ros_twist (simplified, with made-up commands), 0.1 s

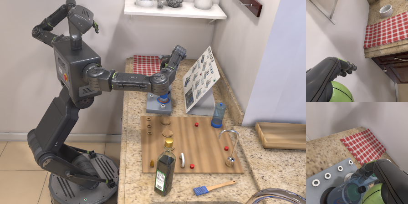R 502 -179 155, -1 -1 -100, 19 98 -1, 56, tips 15 11 125, 24 82 126, 6 81 126, -10 40 66, -22 39 60. L 260 404 250, 0 -1 -100, -100 0 0, 96, tips 15 12 123, 21 -106 124, 4 -106 125, -13 -107 122, -28 -104 102. Base. Camera -466 -1403 1022, 48 67 -57, 83 -55 7

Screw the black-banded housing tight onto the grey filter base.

right_twist: {linear: {x: -0.002, y: 0.003, z: -0.003}, angular: {x: -0.03, y: -0.03, z: -1.39}}
right_gripper: {position: 0.040}
right_thumb: {thumb_x: 0.000, thumb_y: 0.000, thumb_z: 0.000}
right_index: {index_x: 0.000, index_y: 0.000, index_z: 0.000}
right_middle: {middle_x: 0.000, middle_y: 0.009, middle_z: -0.004}
right_ring: {ring_x: 0.000, ring_y: 0.000, ring_z: 0.000}
right_little: {little_x: 0.000, little_y: 0.000, little_z: 0.000}
left_twist: {linear: {x: 0.000, y: 0.000, z: 0.000}, angular: {x: 0.00, y: 0.00, z: 0.00}}
left_gripper: {position: 0.096}
left_thumb: {thumb_x: 0.000, thumb_y: 0.000, thumb_z: 0.000}
left_index: {index_x: 0.000, index_y: 0.000, index_z: 0.000}
left_middle: {middle_x: 0.000, middle_y: 0.000, middle_z: 0.000}
left_ring: {ring_x: 0.000, ring_y: 0.000, ring_z: 0.000}
left_little: {little_x: 0.000, little_y: 0.000, little_z: 0.000}
cmd_vel: {linear: {x: 0.000, y: 0.000}, angular: {z: 0.00}}
